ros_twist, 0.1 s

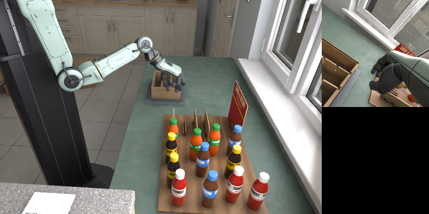R 262 484 908, 4 4 -100, 75 66 6, 22, tips 19 36 148, 31 77 150, 8 76 149, -13 49 79. Base. Camera 944 -266 1467, -59 58 -55, 70 72 1

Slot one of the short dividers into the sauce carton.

twist: {linear: {x: 0.158, y: -0.152, z: 0.007}, angular: {x: 0.00, y: 0.00, z: 0.00}}
gripper: {position: 0.022}
thumb: {thumb_x: 0.000, thumb_y: 0.000, thumb_z: 0.000}
index: {index_x: 0.000, index_y: 0.000, index_z: 0.000}
middle: {middle_x: 0.000, middle_y: 0.000, middle_z: 0.000}
ring: {ring_x: 0.000, ring_y: 0.000, ring_z: 0.000}
cmd_vel: {linear: {x: 0.000, y: 0.000}, angular: {z: 0.00}}
